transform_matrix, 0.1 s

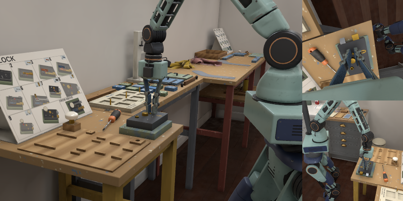R 396 -295 66, 0 0 -100, -90 43 0, 13. Base. Camera 410 1008 429, -1 -97 -25, -100 0 4
matrix: -0.430 -0.903 -0.004 0.396 -0.903 0.430 -0.002 -0.295 0.004 0.002 -1.000 0.066; gripper: 0.013
base: 0.000 0.000 0.000

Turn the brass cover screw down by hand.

matrix: 0.009 -1.000 -0.007 0.399 -1.000 -0.009 0.003 -0.297 -0.003 0.007 -1.000 0.066; gripper: 0.008
